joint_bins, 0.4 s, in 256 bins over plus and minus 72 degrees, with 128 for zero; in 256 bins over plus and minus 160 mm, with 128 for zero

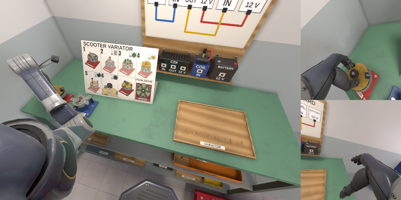R joints 97 51 -26 130 71 -100 27, 339 -409 1130, 46 14 -88, 82 -46 35, 96, tips 15 -12 123, 21 106 124, 4 106 125, -13 107 122, -28 104 102. L joints 45 46 17 74 -14 -80 1, 405 678 918, 1 1 -100, -43 -90 -1, 42, tips 22 -18 124, 24 -77 125, 6 -74 125, -10 -41 57, -22 -41 53. Torso joints 568. Base. Head 18 52. Camera 104 24 1423, 59 19 -78, 31 -95 0

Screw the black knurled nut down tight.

128 128 128 128 128 128 128 255 128 128 128 128 128 128 128 128 128 128 128 128 128 128 128 119 110 129 170 133 122 130 201 126 134 129 127 123 128 129 122 129 128 128 131 128 128 130 128 128 128 128 128 128
